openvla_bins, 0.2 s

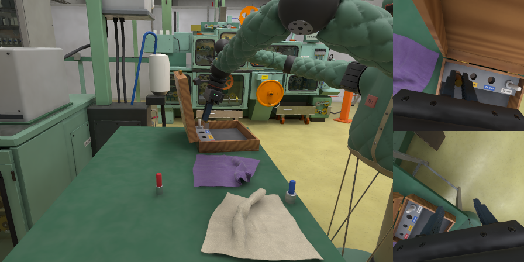R 131 -252 1463, -4 95 32, 60 -23 77, 66. L 35 -57 1080, -30 92 25, -15 -30 94, 15. Base. Camera 414, 2 -95 -31

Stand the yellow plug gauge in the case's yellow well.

134 131 143 125 140 128 153 130 125 160 128 128 128 0 128 128 128
